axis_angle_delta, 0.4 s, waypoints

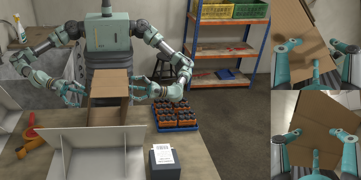R 502 -137 1035, 33 91 -25, -12 -22 -97, 84, tips 0 -50 147, 44 25 147, -43 25 147. L 504 118 1077, 0 -98 22, 0 22 98, 85, tips 0 51 147, 44 -25 147, -44 -25 147. Base. Camera 1528 53 1695, -85 7 -53, 8 100 0

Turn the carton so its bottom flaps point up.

right position: 0.0 1.0 0.3; rotation: 0.89 -0.12 -0.45 1.6; gripper: 8.4; thumb: 0.0 0.0 0.0; index: 0.0 0.0 0.0; middle: -0.1 -0.1 0.0
left position: 0.1 -0.3 -4.0; rotation: 0.77 0.22 0.60 16.7; thumb: 0.0 0.0 0.0; index: 0.0 0.0 0.0; middle: 0.0 0.0 0.0
base: 0.0 0.0 0.0
